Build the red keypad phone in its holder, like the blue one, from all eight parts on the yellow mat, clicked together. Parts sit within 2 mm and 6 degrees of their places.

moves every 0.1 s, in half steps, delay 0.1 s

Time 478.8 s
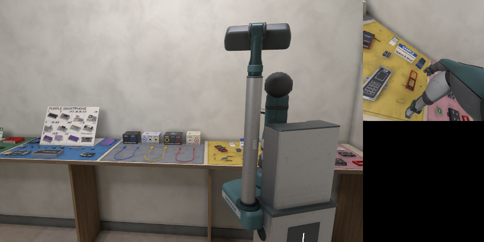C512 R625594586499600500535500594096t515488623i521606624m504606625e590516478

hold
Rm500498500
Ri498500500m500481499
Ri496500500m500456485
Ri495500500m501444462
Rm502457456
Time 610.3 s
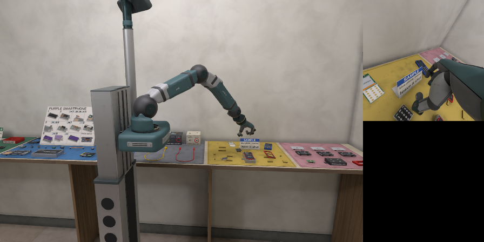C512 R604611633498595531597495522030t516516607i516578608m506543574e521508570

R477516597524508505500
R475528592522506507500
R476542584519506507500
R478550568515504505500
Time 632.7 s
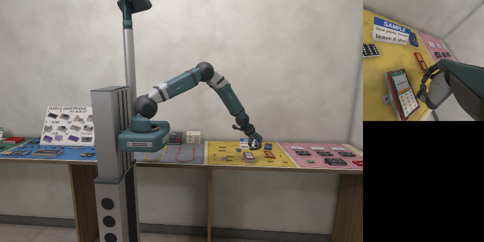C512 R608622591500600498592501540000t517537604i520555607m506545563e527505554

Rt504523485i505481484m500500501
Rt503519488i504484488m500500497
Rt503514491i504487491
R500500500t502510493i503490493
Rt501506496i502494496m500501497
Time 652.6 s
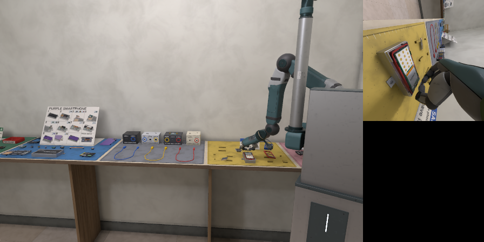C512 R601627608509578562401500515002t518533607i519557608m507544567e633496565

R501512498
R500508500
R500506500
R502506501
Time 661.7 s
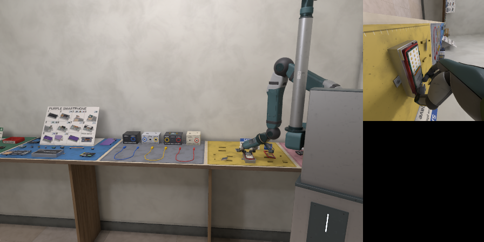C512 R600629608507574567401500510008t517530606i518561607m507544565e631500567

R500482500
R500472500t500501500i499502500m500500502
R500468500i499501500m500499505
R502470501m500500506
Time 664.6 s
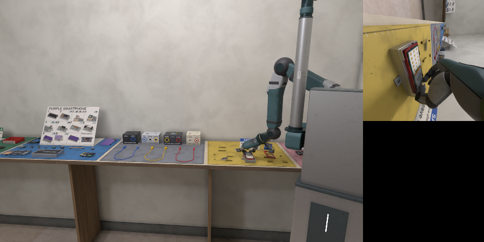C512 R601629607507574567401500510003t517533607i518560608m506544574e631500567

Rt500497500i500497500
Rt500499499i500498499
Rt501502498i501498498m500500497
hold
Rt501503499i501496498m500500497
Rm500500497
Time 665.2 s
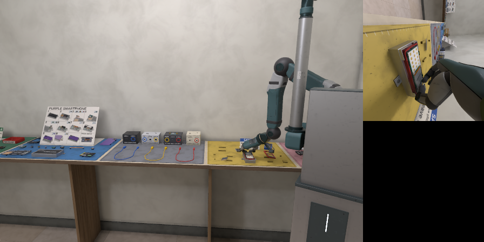C512 R601629607507574567401500510003t518533606i519559608m506544572e631500567

R500500500m500500497
R499498502m500500497
R499498504m500500497
Rt500501499i500497499m500500497
R499502504m500500499
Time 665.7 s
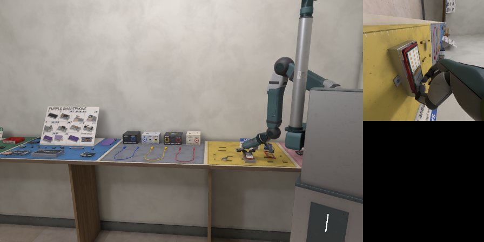C512 R601629608507574567401500510003t518533606i519559608m506544568e631500567

R499506504
Rt500502499
R501504504
R498504506t500503499i501496498m500500499
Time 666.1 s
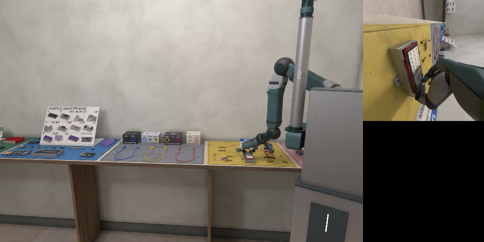C512 R601629608507573567401500510003t518533606i518559608m506544566e631500567

hold
R497504503m500501498
R497504501
R500504500
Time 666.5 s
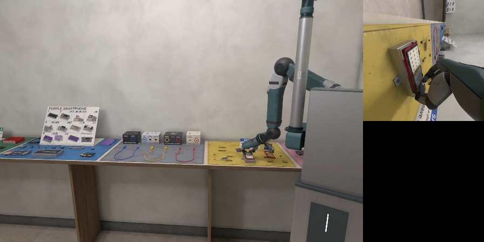C512 R601629608507574567401500510004t518533606i518559608m506544565e631500567

hold
hold
R499504502
hold
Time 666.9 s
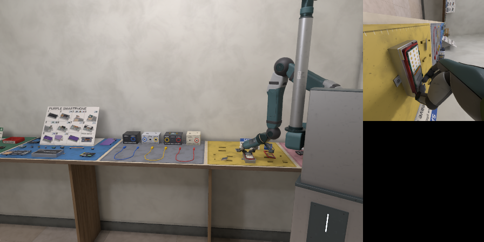C512 R601629608507574567401500510004t518533606i518559608m506545564e631500567

hold
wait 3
Rt500501499i500498499
Rt500499500i500501500
Rt500497500i500503500
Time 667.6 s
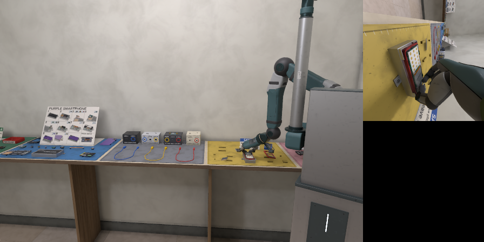C512 R601629608507574567401500510004t518533606i518559608m506545564e631500567

Rt500496501
Rt500497500
Ri499502501
R502496501i500502501
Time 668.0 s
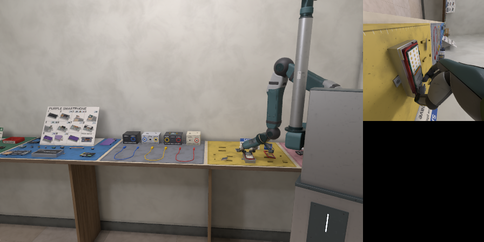C512 R600629608507574567401500510008t517530606i518561607m506545564e631500567

R502490501
R500478500i500502500m500500501
R500470500t500501501m500499505
R500468500m500499507
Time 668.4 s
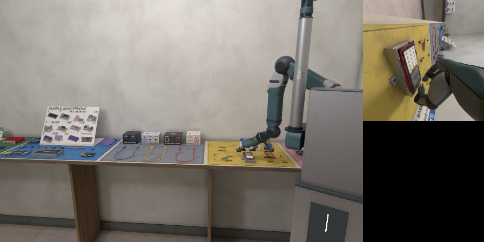C512 R600626608507574567401500510009t517529606i518563608m506545565e632498566

R500472500t500501500m500499507
R502482501m500500505
hold
Rm500500502
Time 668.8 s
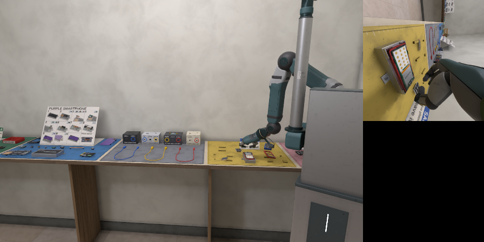C512 R601622608507573567401500510008t517531606i518564608m506543573e634493564

hold
hold
R500500500
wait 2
B500500503
B500500514
B500500530
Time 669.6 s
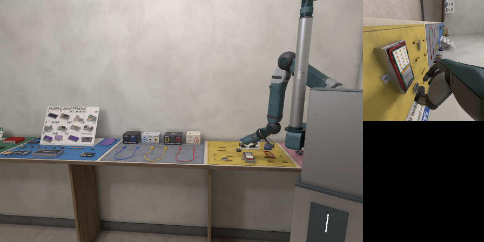C512 R600622608507573567400500510008t517531606i518564608m506543574e634493564

R499500497 B500500541
B500500539
B500500523
B493500507
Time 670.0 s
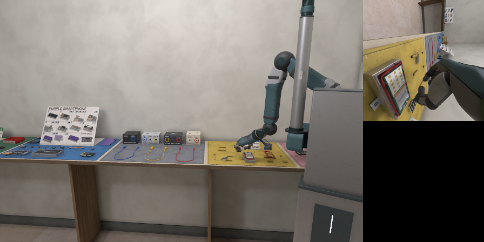C512 R589622599500573568400500499008t517531606i518564608m506543574e628493560

R501500503 B479500498
B463500498
B450500499
B445500499
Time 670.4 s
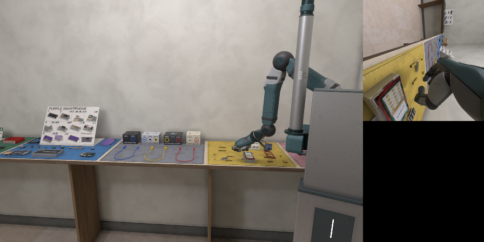C512 R584622591499574568400500499008t517531606i518564608m506543574e624493553

B447500499
B456500500
B470500500
B487500498
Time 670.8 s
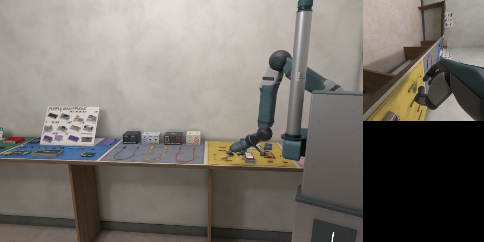C512 R574622573500573568400500499008t517531606i518564608m506543574e613493535

B498500488
R503500503 B502500474
R502500501 B501500464
B500500469
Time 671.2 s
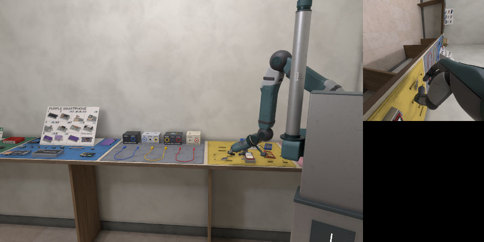C512 R578622576503574568400500504008t517531606i518564608m506543574e613493533

B500500484
hold
hold
hold
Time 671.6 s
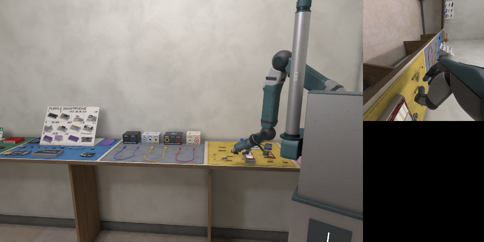C512 R582622579506573568400500509008t517531606i518564608m506543574e617493536

hold
R499500502t500498500i500501500
R487502513494502498500t499489502i498510500
R475504525488504498500
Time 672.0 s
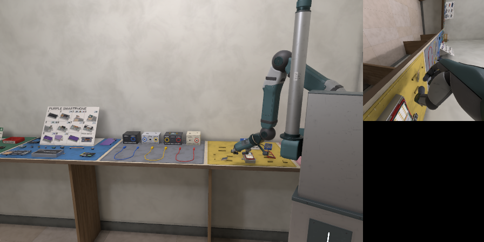C512 R582622580506574567400500509009t517530606i518564608m506543574e617493536

R459506539482508496500t499492501i499508500
R450510549478510497500t500497499
R445510551476510496500
R446508547479510495500t500500499
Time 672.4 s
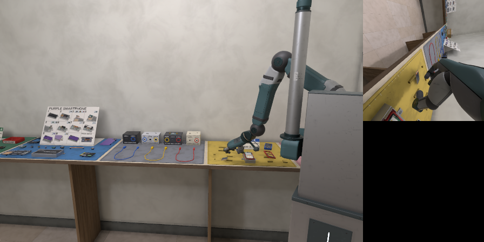C512 R574624588512582557401504514024t517520607i517574608m506543574e616494536

R453506539480508496500
R462506532484508497500
R473504523490506499500
R482502515494504498500
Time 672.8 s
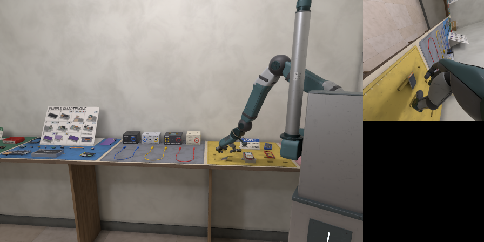C512 R565626595518588545402510520024t517520607i517574608m506543574e614498538

R489500507496502499500
hold
hold
hold
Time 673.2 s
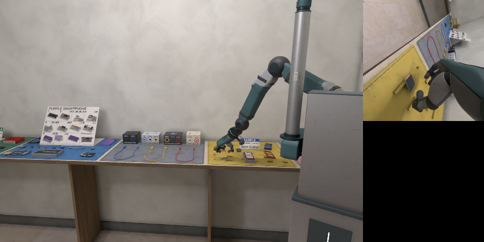C512 R563626597519589542403511521024t517520607i517574608m506543574e614499539

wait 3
R502520501498502499500
R504538501494504498500
R504546501
R502538501496502499500
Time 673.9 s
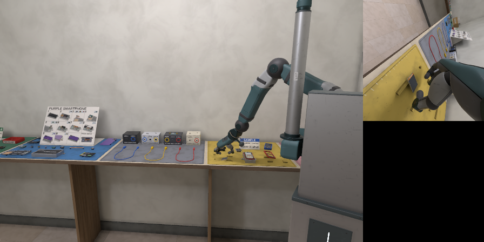C512 R564630597520589541403512522024t517520607i517574608m506543574e613502540

R501528498
R501520498
hold
hold
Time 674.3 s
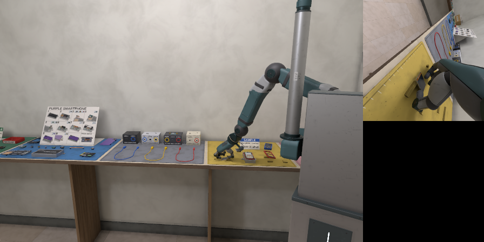C512 R564636597521590539403513522023t517520607i517574607m506543574e611507542

R501502498500500500500
hold
Rt500505500i500496501
hold
Ri500495501
Rt501503500i501495500
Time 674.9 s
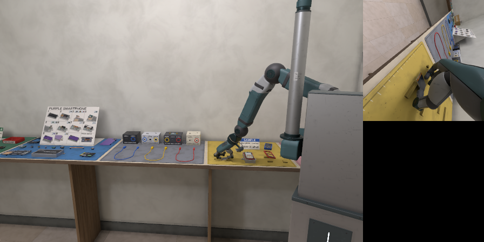C512 R563636597520590539403512522019t517523607i517571608m506543574e611507542

Ri500498500
Rt500499499i500498499
Rt500501499i501497499m500500497
hold
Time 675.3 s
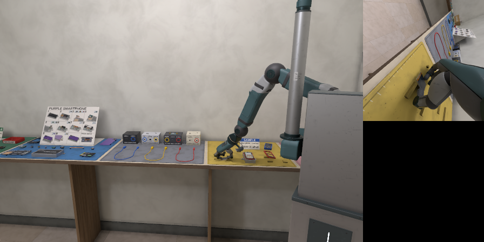C512 R563636597520590539403512522017t517524606i517569608m506543574e611507542

Rt500503499i501496499m500500497
Rt500503499m500500497
Rm500500497
Rm500500497
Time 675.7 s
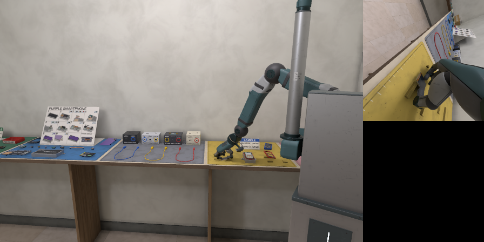C512 R564636597520590539403512522016t517525606i517568607m506544571e611507542

Rm500500497
hold
R502494501i501495499m500500497
R503484499
R503470499502500501500m500501498
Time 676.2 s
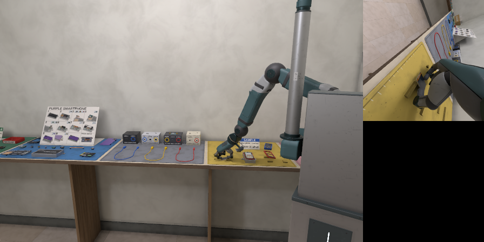C512 R564636597520590539403512522016t517525606i517568608m506544566e611507542

R506460496505498504500t500501500i500497499m500501500
R511456487509496505500m500500502
R515454480513494506500
R519454475518492508500m500500502
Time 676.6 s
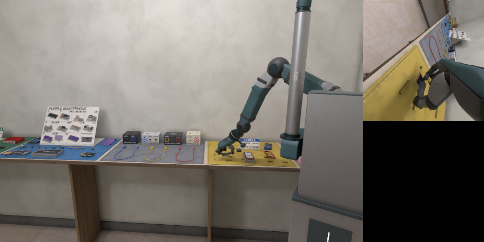C512 R565629596518589542403510522016t517525606i517568608m506544565e613501539

R522456472521492511500
R525462470521492511500
R524466472521494511500
R520472477518494508500i501496498
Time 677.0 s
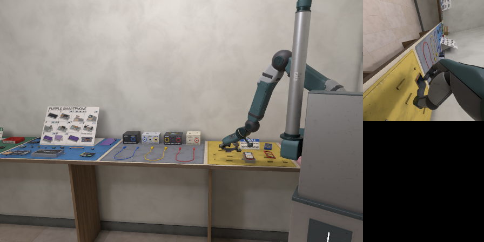C512 R569619590508582557401499516016t517525607i517568608m506544567e616493535

R516478482515496507500
R510488491509498503500
hold
R500500500500500500500
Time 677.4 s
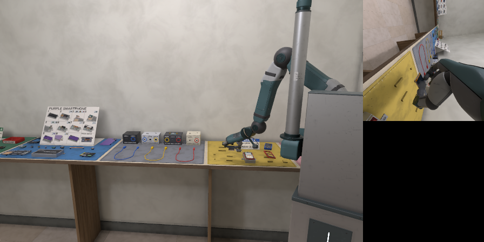C512 R571615587503577564401493513016t517525607i517568608m506544567e618490533

hold
hold
B500500509
B500500521
B500500528
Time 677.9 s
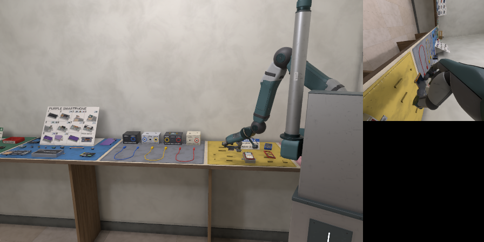C512 R570615586502577564401493512016t517525607i517568608m506544567e617490533

R498500499 B500500521
R502500501 B505500509
B517500501
B533500499
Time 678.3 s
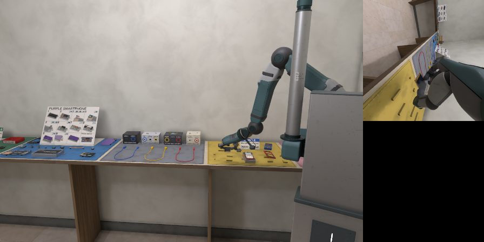C512 R565615582499577564400493507016t517525607i517568608m506544567e614490531

B547500499
B555500499
B556500499
B549500500
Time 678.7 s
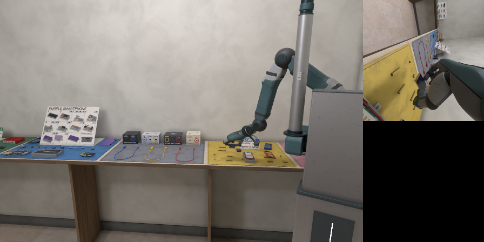C512 R576615599499577564401493507016t517525607i517568608m506544567e623490546

B536500500
B520500500
B506500495
B500500484
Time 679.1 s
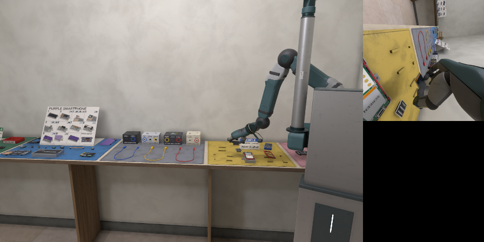C512 R583615610499577564401493507016t517525607i517568608m506544567e632490559

B499500474
R503500503 B500500475
hold
hold
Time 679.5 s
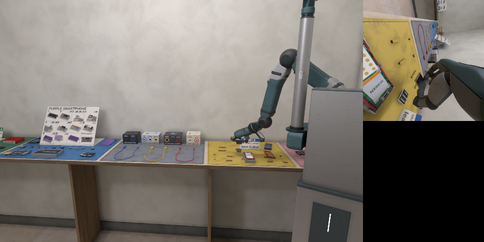C512 R590615615503577564401493513016t517525607i517568608m506544567e635490561

hold
R500500500
hold
hold
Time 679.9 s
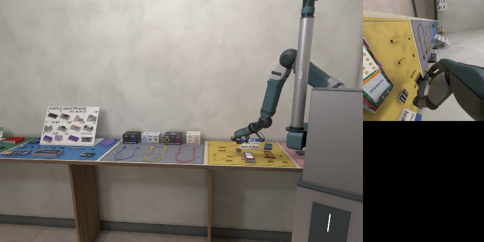C512 R589615615503577564401493513016t517525607i517568608m506544567e635490561

R511506487506498502500
R524512472511496506500
R534518461516496508500
R538520456518494508500
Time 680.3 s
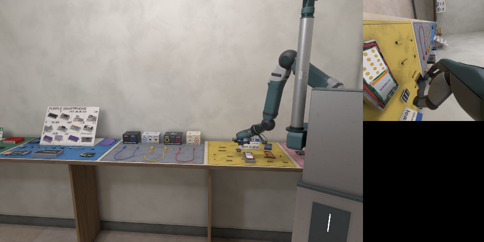C512 R592616611500574568401490511016t517525607i517568608m506544567e634491562

R535520459518496508500
R530518466516496508500
R523514474513498506500
R517508482508498503500
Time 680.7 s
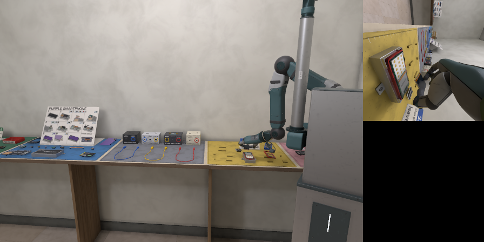C512 R598620604494565576402483506016t517525607i517568608m506544567e631498565

R510504491
R503502497502500501500
hold
hold
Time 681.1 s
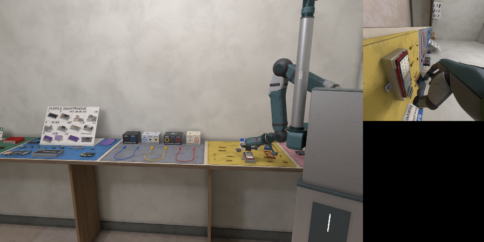C512 R600621602493563577402482505016t517525607i517568608m506544567e629501566

hold
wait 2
R500502500498498493500
R501504498498496489500
R501506498496496486500
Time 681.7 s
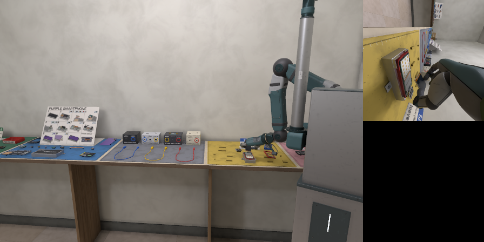C512 R600621602493563577401484505016t517525607i517568608m506544567e629501566

R501508498496496486500
R500506500496496486500
R498506499498496489500
R498504499498496489500
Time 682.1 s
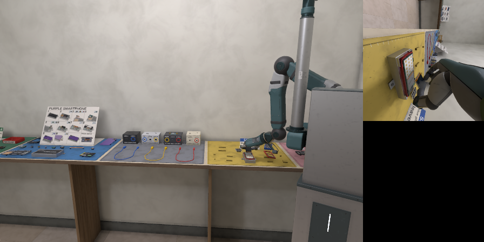C512 R600622602498566575400495502016t517525607i517568608m506544567e630498565

R501506498498496489500
R501508498497496491500
R500514500498498493500
R499518502
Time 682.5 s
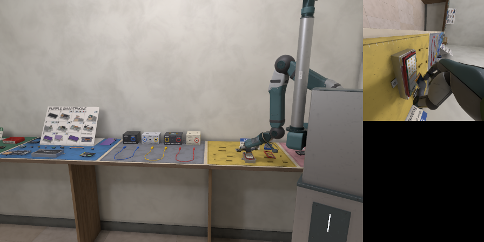C512 R600624602500567574400502499016t517525607i517568608m506544567e630497564

R501518503
R501516503
R501514503
R500512500
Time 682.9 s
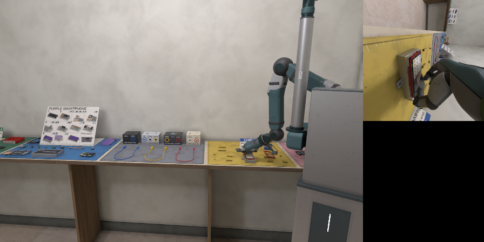C512 R600627602501567574400503499016t517525607i517568608m506544567e629500565

R500508500
hold
hold
hold
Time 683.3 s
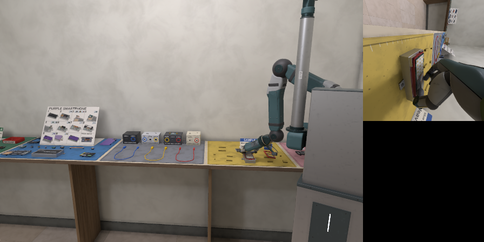C512 R600629602501567574400502499017t517525607i517568608m506544567e629502566

hold
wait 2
Rt500502499m500500499
Ri501496498m500500498
hold
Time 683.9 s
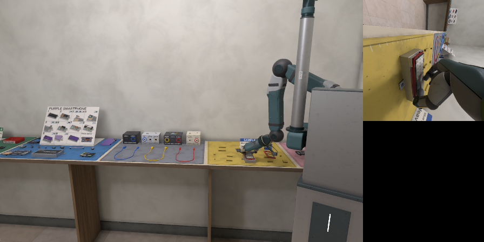C512 R600629602501567574400502499017t517525607i517568608m506544567e629502566

hold
Rm500500499
hold
Ri500496499
Rt500501500i500498500
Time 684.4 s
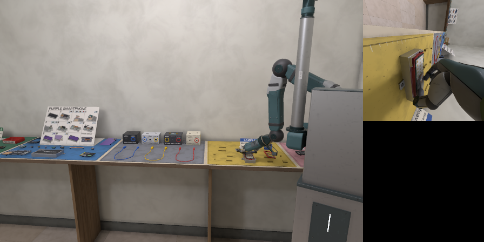C512 R600629602501567574400502499017t517525607i518568607m506544565e629502566

Rt500499500i500501500
Rt500497500i500503500
Rt500495500i500505500
hold
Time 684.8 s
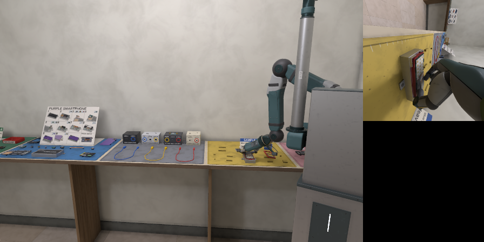C512 R600629602501567574400503499018t517523607i517569607m506544565e629502566

Rt500498500m500500503
Rt499500500m500499506
Ri499500500m500499507
R500496500i499500500m500500506
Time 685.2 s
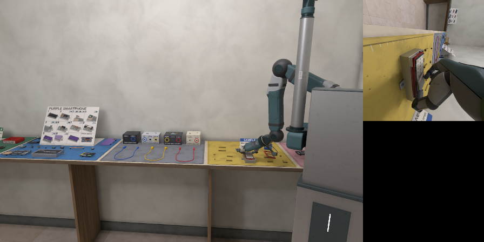C512 R600629602501567574400503499024t517520607i517573608m506544567e629502566

R500488500
R500478500m500500502
R500468500
R501468498m500500501
